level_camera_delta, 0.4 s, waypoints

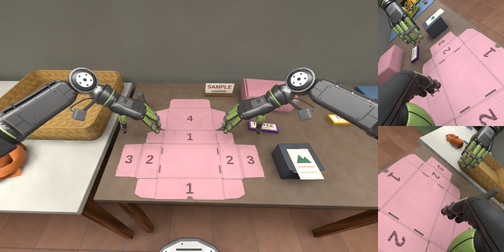R 187 453 375, -8 100 -1, -100 -8 0, 96, tips 15 -12 123, 21 106 124, 4 106 125, -13 107 122, -28 104 102. L -169 451 375, 7 100 1, -100 7 1, 96, tips 15 12 123, 21 -106 124, 4 -106 125, -13 -107 122, -28 -104 102. Base. Head 0 49. Camera 593, 0 75 66, 100 0 0

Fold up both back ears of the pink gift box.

R474561543500500512500 L523558392499500487500 B500500500
